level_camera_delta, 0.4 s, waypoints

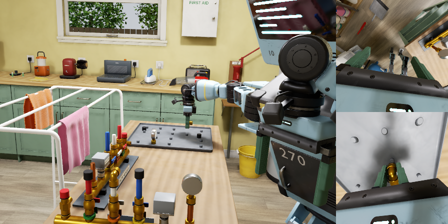R 128 492 1629, 1 100 0, 12 0 99, 24. L 214 233 464, 0 100 0, -50 0 87, 110. Base. Camera 556, 1 25 97, 100 -4 0

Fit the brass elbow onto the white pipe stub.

R438421405501501500487 L500500500 B500500500
